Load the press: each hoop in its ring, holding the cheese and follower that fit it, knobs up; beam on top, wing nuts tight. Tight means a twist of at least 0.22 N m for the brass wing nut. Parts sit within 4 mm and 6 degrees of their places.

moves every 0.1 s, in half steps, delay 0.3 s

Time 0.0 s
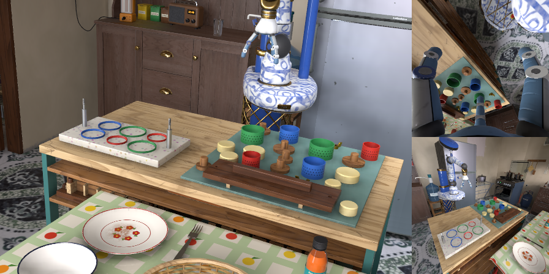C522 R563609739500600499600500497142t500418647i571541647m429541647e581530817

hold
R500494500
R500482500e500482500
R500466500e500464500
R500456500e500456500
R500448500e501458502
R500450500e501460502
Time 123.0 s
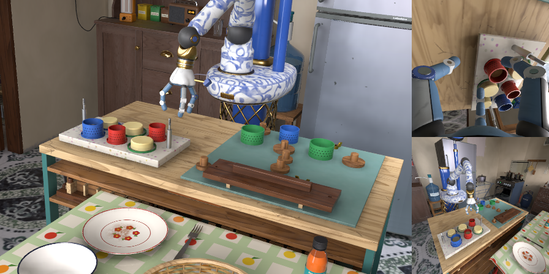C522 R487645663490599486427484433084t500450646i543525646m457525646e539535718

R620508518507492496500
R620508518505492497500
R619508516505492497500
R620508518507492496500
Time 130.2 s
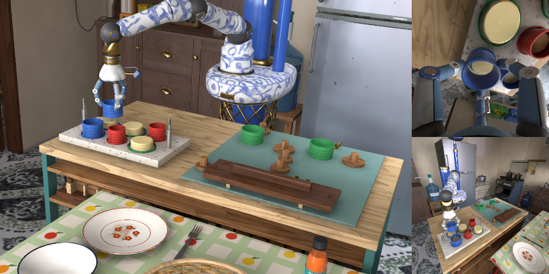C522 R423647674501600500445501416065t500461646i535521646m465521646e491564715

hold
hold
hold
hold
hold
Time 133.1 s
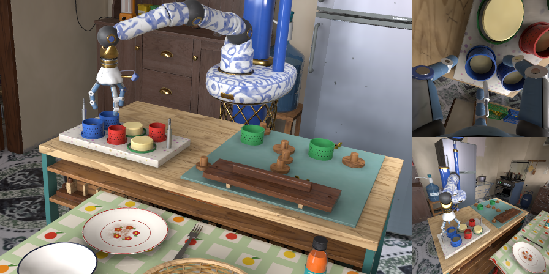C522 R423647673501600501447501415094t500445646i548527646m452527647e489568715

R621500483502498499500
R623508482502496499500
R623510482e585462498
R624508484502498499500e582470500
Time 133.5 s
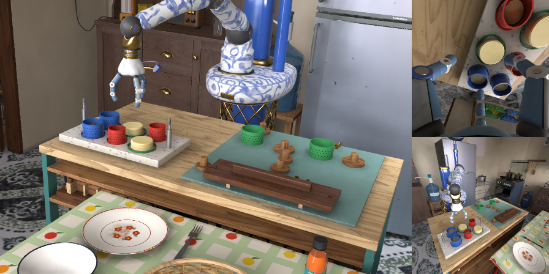C522 R445639670500600500448500415097t500444647i549528646m451528647e506552713

R621508483502496499500e577474506
R621508483e572476510
R623508482e570480511
R621510483500498500500e568486512
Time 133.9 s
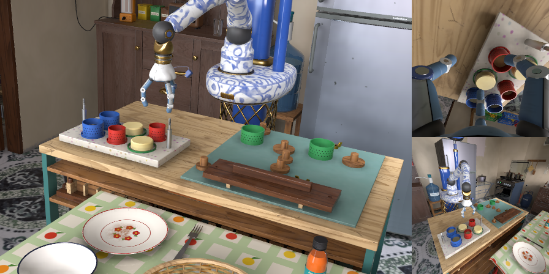C522 R472641666500600501450501413097t500444647i549528646m451528647e525542713

R621510483500496500500e565488514
R621508483e562492514
R621508483501496497500e561498512
R621508483
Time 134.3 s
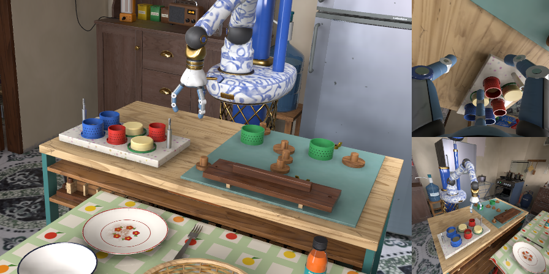C522 R499644662500600501452500412097t500444647i549528646m451528647e541538715

R620508482500498500500
R620508482500496500500
R623508482
R621508483499498498500
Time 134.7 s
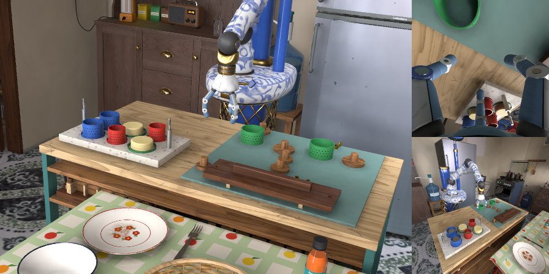C522 R527645659500600501454501411097t500444647i549528646m451528647e555537718

R621510483e559522509
R621510483500496500500
R621510483
R620508482499498498500
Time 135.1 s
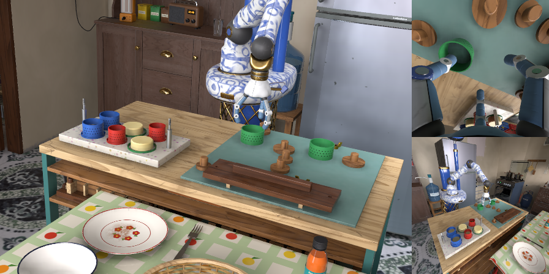C522 R554647655500600501455501411097t500444647i549528646m451528647e567539721

R620508482499498498500
R614508483499496498500
R608510485
R592512486499498498500
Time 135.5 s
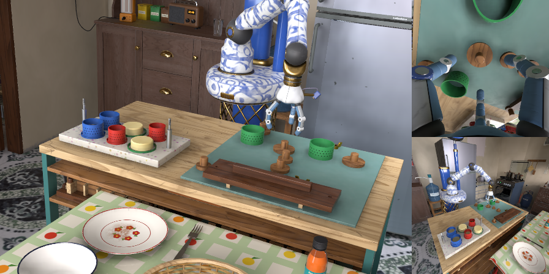C522 R581649651500600501457501410097t500444647i549528646m451528647e579546722

R574514489e529544497
R550516493e521534498
R530516494
R512510497
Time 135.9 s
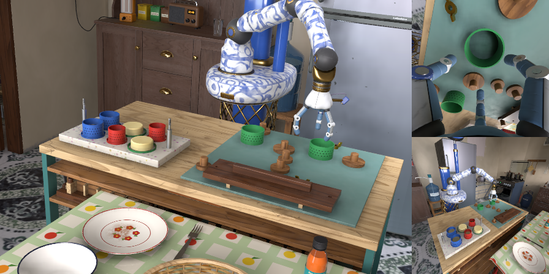C522 R603652648500600501459501409097t500444647i549528646m451528647e587556721

R504506499
hold
hold
hold
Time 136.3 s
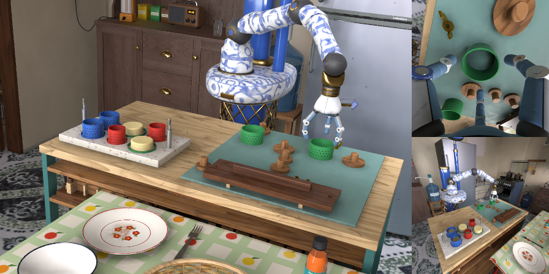C522 R609655647500600501459501409097t500444647i549528646m451528647e590562720

hold
R499516498498498501500
R499532498
R497534499
R497528499
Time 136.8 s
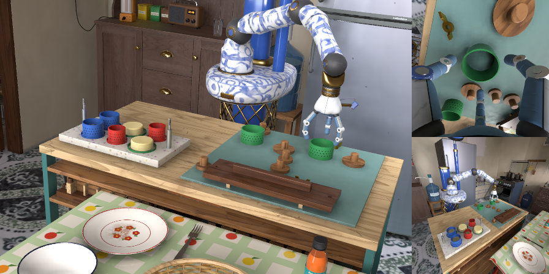C522 R610655647500600500459500409097t500444647i549528646m451528647e590562720

R498516501
hold
hold
hold
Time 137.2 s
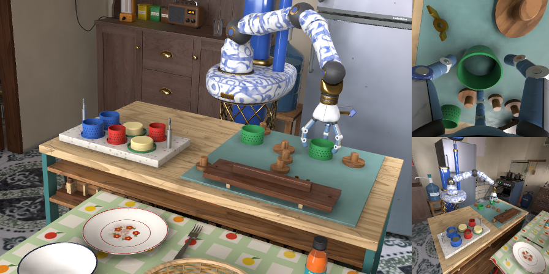C522 R609662647500600500460500408097t500444647i549528646m451528647e590565719

Rt500506500i495497500m504498500
hold
Rm504498500
Rt500503500i495497500m504497500
Rt500504500i495498500m504497500
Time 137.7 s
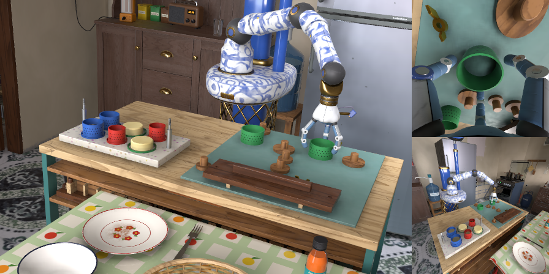C522 R609662647500600500460500408093t500446647i547527646m452528647e591565719

Rt500504500i495498500m504497500
Rt500499500i500500501m504498500
Rt500499500i501500500m504498500
Rt500504500i496497500
Rt500512499i486492498m513493498
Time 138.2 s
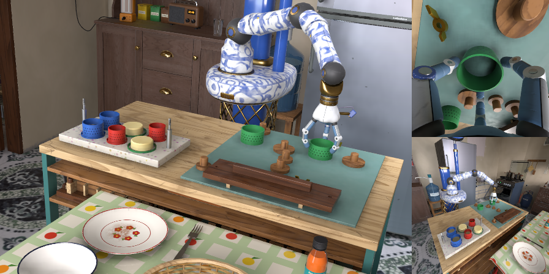C522 R609662647500600500460500408082t500451647i542525646m458524647e591565719

Rt500519497i477487495m521488495
Rt500520496i476485493m524486493
R500488500
R500466500i477486494
R496438501
